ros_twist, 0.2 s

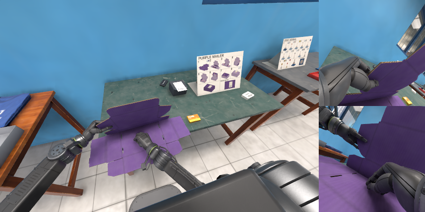R 420 36 794, 51 48 -71, 75 15 65, 0, tips 11 38 104, 19 42 106, 3 42 105, -11 44 101, -23 40 92. L 469 136 920, 0 -99 -17, -99 3 -16, 0, tips 13 -30 105, 17 -40 105, 3 -42 103, -9 -41 102, -24 -41 91. Base. Camera 126 -19 1372, 65 -19 -74, -27 -96 0

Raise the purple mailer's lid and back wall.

right_twist: {linear: {x: 0.002, y: -0.001, z: -0.001}, angular: {x: 0.00, y: 0.00, z: 0.00}}
right_gripper: {position: 0.000}
right_thumb: {thumb_x: 0.000, thumb_y: 0.000, thumb_z: 0.000}
right_index: {index_x: 0.000, index_y: 0.000, index_z: 0.000}
right_middle: {middle_x: 0.000, middle_y: 0.000, middle_z: 0.000}
right_ring: {ring_x: 0.000, ring_y: 0.000, ring_z: 0.000}
right_little: {little_x: 0.000, little_y: 0.000, little_z: 0.000}
left_twist: {linear: {x: 0.117, y: 0.003, z: 0.016}, angular: {x: -0.01, y: 0.74, z: 0.04}}
left_gripper: {position: 0.000}
left_thumb: {thumb_x: 0.000, thumb_y: 0.014, thumb_z: 0.007}
left_index: {index_x: 0.000, index_y: 0.000, index_z: 0.000}
left_middle: {middle_x: 0.000, middle_y: 0.000, middle_z: 0.000}
left_ring: {ring_x: 0.002, ring_y: -0.008, ring_z: 0.002}
left_little: {little_x: 0.000, little_y: 0.000, little_z: 0.000}
cmd_vel: {linear: {x: 0.000, y: 0.000}, angular: {z: 0.00}}
